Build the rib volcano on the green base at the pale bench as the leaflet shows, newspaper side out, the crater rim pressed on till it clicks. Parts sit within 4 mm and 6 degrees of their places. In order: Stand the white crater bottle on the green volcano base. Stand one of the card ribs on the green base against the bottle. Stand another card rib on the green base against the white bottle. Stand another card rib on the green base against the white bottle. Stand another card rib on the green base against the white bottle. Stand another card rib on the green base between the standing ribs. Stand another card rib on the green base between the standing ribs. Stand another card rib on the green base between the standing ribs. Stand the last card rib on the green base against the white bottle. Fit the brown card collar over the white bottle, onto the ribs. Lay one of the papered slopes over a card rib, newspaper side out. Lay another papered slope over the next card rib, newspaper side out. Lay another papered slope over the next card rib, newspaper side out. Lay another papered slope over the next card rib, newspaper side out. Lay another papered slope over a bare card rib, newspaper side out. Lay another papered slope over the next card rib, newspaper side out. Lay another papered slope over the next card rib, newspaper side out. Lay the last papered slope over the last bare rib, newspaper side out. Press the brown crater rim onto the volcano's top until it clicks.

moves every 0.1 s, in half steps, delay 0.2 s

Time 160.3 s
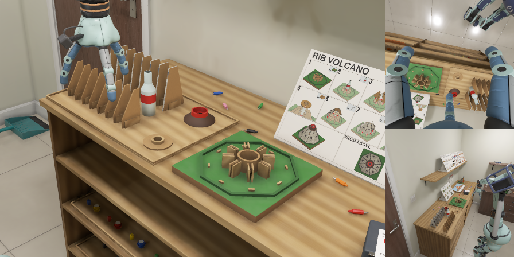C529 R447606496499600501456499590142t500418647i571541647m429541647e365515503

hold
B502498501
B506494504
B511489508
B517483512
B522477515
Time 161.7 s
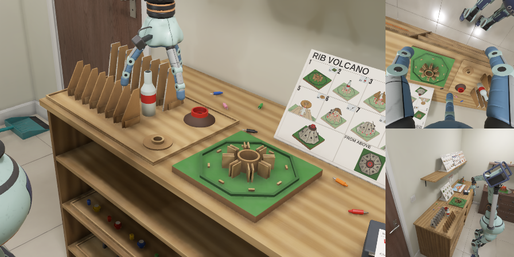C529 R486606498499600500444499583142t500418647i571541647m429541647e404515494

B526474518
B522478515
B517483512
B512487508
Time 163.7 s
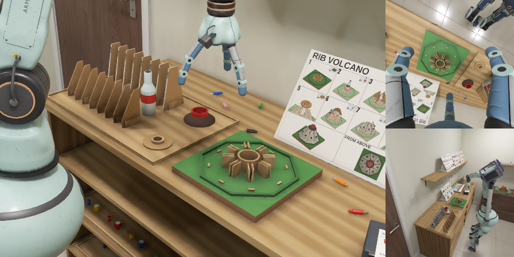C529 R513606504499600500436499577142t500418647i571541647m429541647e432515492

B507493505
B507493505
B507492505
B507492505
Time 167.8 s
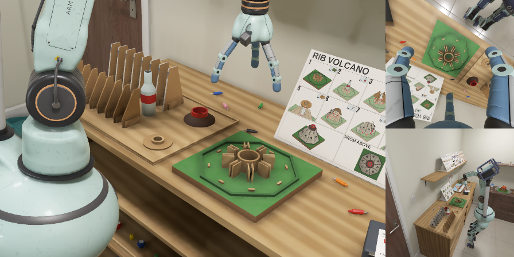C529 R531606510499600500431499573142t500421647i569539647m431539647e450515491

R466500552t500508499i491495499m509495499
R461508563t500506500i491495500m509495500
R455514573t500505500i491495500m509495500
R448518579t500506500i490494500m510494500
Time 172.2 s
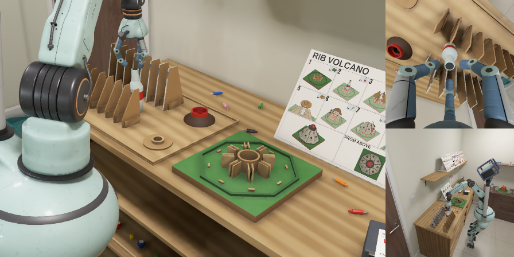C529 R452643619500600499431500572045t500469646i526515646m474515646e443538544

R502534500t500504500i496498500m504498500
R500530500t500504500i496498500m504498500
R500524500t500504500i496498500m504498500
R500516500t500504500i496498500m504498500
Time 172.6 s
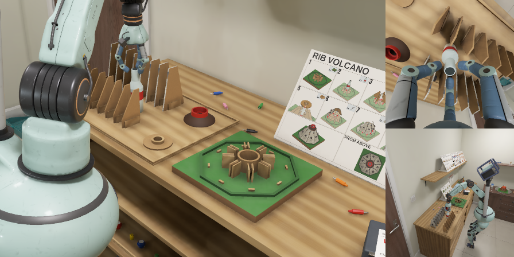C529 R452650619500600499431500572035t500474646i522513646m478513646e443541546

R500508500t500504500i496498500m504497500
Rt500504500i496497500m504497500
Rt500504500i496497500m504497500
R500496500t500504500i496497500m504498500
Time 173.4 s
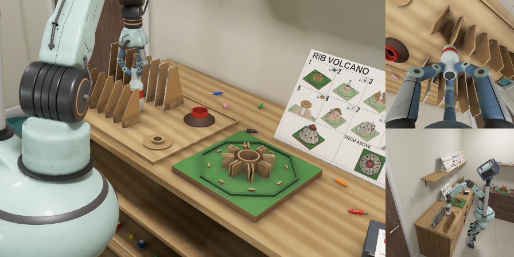C529 R453649619500600499431500572020t500482646i516509646m484509646e444540545

R554470444t500533475i460476460m540477460
R569474429t500532477i460476461
R580480417
R589486410
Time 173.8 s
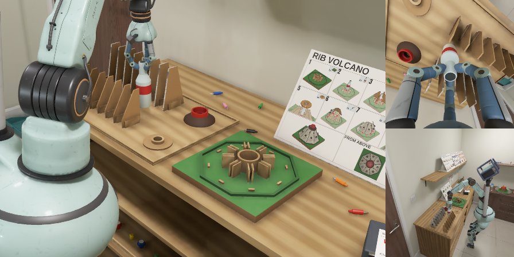C529 R464642607500600500431500572018t500484644i515510645m485509645e447532536

R591488408
R591490408
R591490408
R591488406498502500500
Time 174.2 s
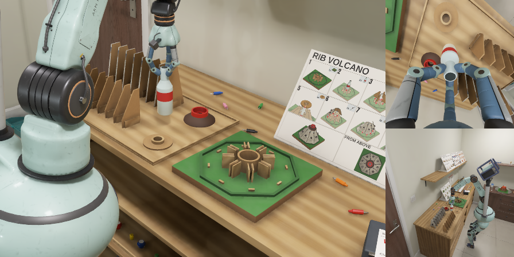C529 R483639587499600501431499572018t500484644i515510645m485509645e453526523

R591486406498506500500
R591484406498508498500
R589482406498510498500
R589480408498512498500
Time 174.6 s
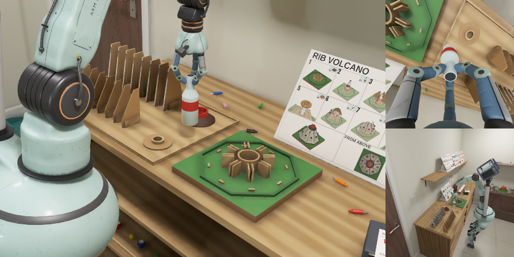C529 R503636566499600501434499575018t500484644i515510645m485509645e457522512

R589478408498514498500
R589478408498514500500
R584482414496516500500
R578486421496516498500
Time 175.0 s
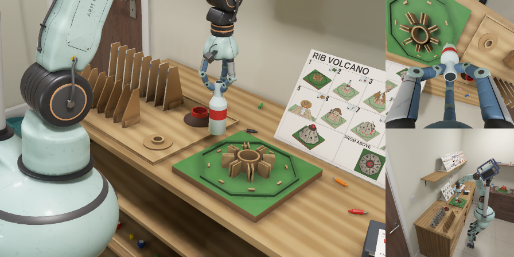C529 R522631546499600501441499581018t500484644i515510645m485509645e461521505

R565496432498512498500
R552508446500508498500
R532522468498506500500
R515530487t500531478i461475460m541478460
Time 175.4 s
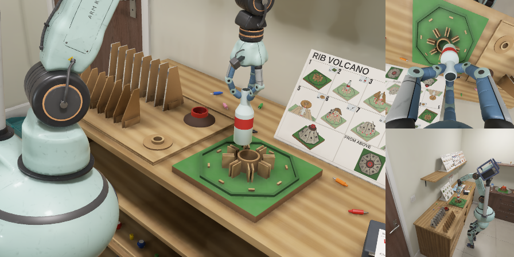C529 R536630530500600501449499586018t500484644i515510645m485509645e467523501

R504522498
R500508500500500498500
hold
hold
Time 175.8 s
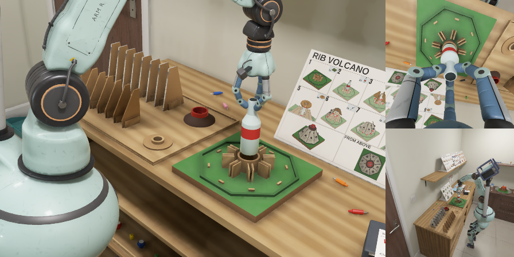C529 R538635529500600500451500587018t500484644i515510645m485509645e470525502

hold
R500502500
R502506498504500500500
R502508496506500500500
R502510494504500502500
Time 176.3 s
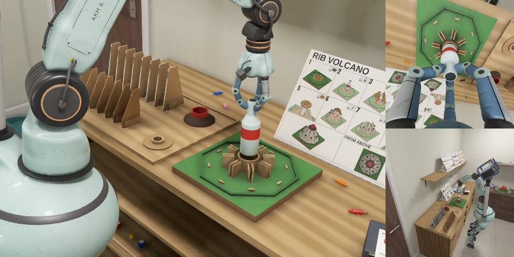C529 R538635529500600501450499587018t500484644i515510645m485509645e470525502

R502512496
R500512500
R500512502
R500510502
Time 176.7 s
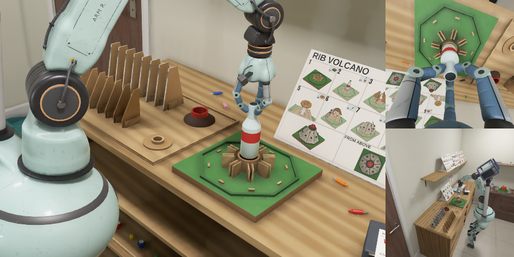C529 R539638528499600503450497587018t500484644i515510645m485509645e472526502

R500510500
R500510500
R500512500
R500512500
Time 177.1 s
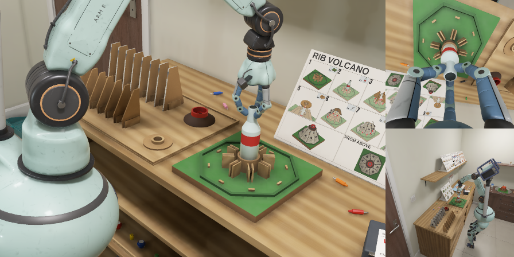C529 R539640528499600503451497587018t500484644i515510645m485509645e473526502

R500512500
R500510500
R500510500
R500512500
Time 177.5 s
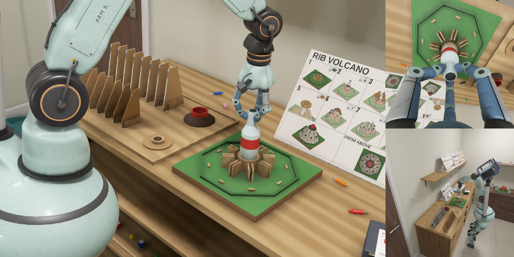C529 R539643528499600503451497587018t500484644i515510645m485509645e474527503

R500512500
R500510500
R500510500
R500512500
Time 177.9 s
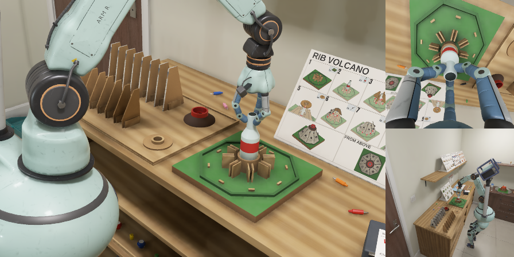C529 R539645528499600503451497587018t500484644i515510645m485509645e475528503

R500512500
R500510500
R500508500
Rt500531479m541478459
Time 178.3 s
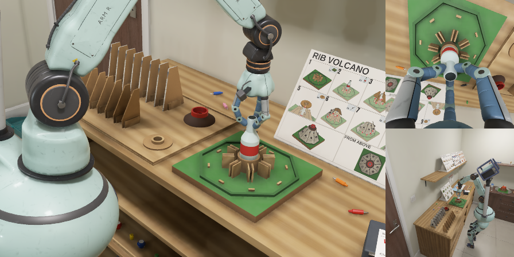C529 R539648528499600503451497587018t500484644i515510645m485509645e477529504

hold
hold
R500500500
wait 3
Rt500523487i469480475m533483475
Rt500507497i489493495m511494495
Rt500499500i501500500m499500500
Rt500497500i502502500m498502500
hold
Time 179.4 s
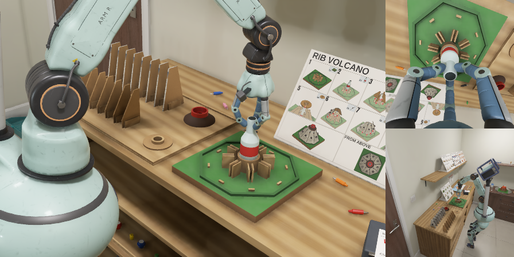C529 R539648528499600503451497587021t500482645i516510646m484510646e477529504

hold
R500496500
R500482500t500501500
R498464502
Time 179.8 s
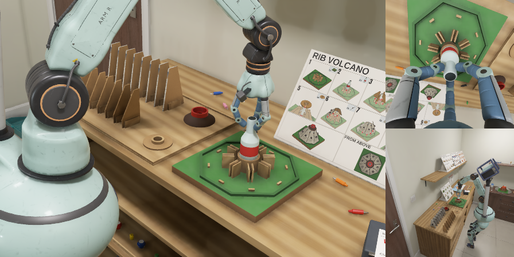C529 R539647528499600503451497587025t500480645i518512646m483511646e476529504

R487448507
R475440518502498498500i501500500m499500500
R451450539502496496500t500498500i502500500m498500500
R428466557502494496500t500496501m497501500
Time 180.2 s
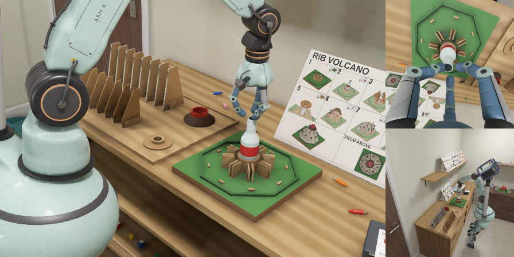C529 R536637530500600503450497587025t500481645i518512646m483511646e470524502

R415482568504492496500i502500501m498501501
R409494574504492496500
R407502574504492496500t500499501
R404508575504490496500t500499501
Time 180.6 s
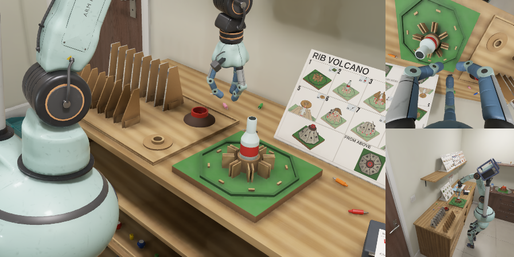C529 R519632544504600505446497584030t500477646i520512647m480512647e457519502

R404512575504490496500
R406516576504492496500
R404518575504492496500
R406518576504492496500m499500500
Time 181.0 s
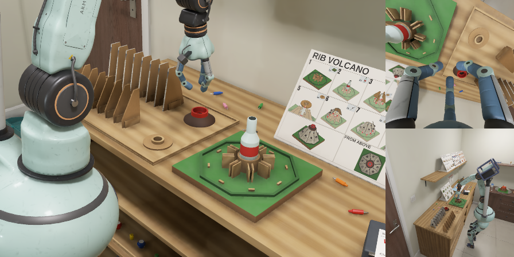C529 R498635561507599508440498580031t500476647i521512647m480512647e450518504

R406520576506492496500
R404522575506492496500
R407522574504492496500
R409524572504492496500
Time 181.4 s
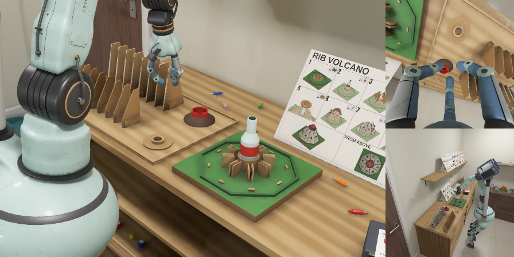C529 R477639577511599511435499576032t500476647i521512647m479512647e446519511

R415526568504492496500
R426526559502494496500
R438528548502494498500
R455532537
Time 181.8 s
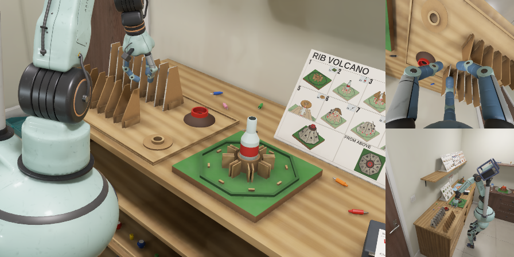C529 R459644592514598513431500573032t500476647i521512647m479512647e442522521

R477534518502498500500
R494532506
R500518500
R500506500
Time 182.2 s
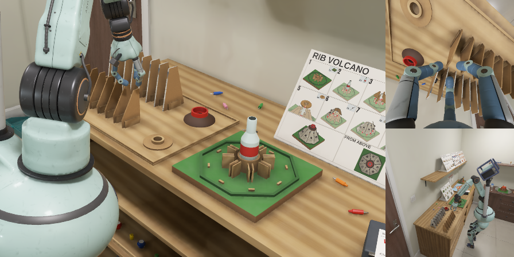C529 R453650597515598514430500571032t500476647i521512647m479512647e440526528

hold
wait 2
R500516498t500506500i495497500m505497500
R500530498
R500532500t500506500i495497500m505497500
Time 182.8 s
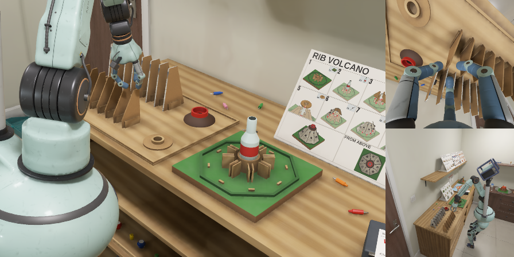C529 R453652597514598515430500571031t500476647i520512647m479512647e441527530

R500530500t500506500i495497500m505497500
R500524498t500506500i495497500m505497500
R500516500t500506500i495497500m505497500
Rt500506500i495497500m505497500
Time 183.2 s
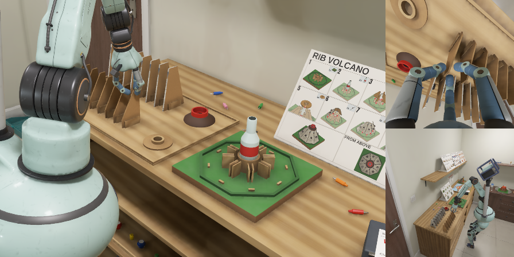C529 R453659597514598514430500571016t500485647i514508647m485508647e441530534

Rt500506500i495497500m505497500
Rt500502499i498499499m502499499
Rt500515490i481488486m519488486
Rt500528479i467479468m533480469
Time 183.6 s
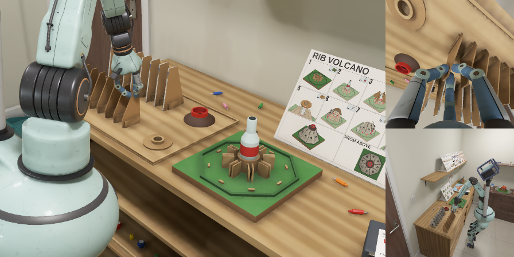C529 R453660597515598514430500571007t500490648i510507648m490507648e441530534

R500498500t500536470i462476456m537476457
R500486500i465476459m535477460
R500472498t500534472i464477458m535477459
R504458494
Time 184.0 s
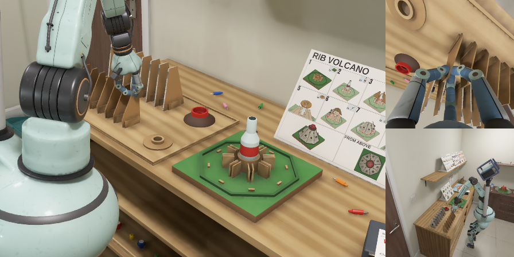C529 R453660597515598514430500571000t500492645i505505644m495505644e441530534

R513450487
R532456466t500533473
R554466446
R571472429
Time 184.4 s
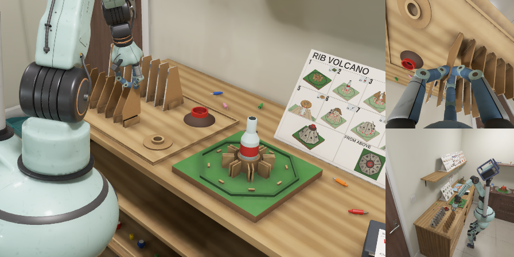C529 R455651595514598515430500571000t500492645i505506644m495506644e442524525

R578476421
R582478418
R584482416
R584484414
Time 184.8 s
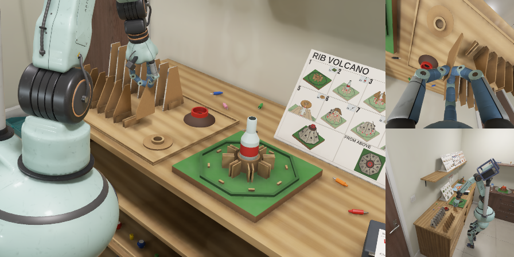C529 R471645579514598515429499571000t500492645i505506644m495506644e445518511

R584486414
R584486416
R584486414
R584488414
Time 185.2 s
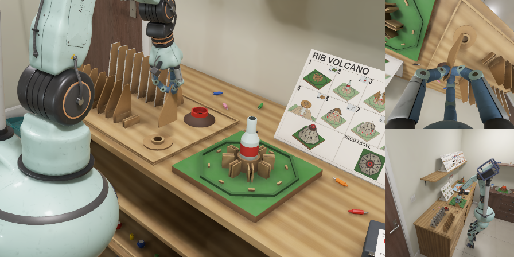C529 R489641560514598516430498571000t500492645i505506644m495506644e446516501

R586490412
R586492414
R584492416
R578496421
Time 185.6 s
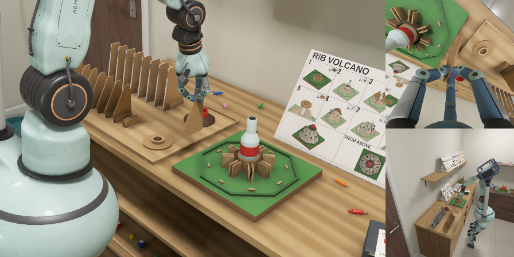C529 R507638541514598516430498571000t500492645i505506644m495506644e448515496

R571500429
R560506440
R547512453
R528522472
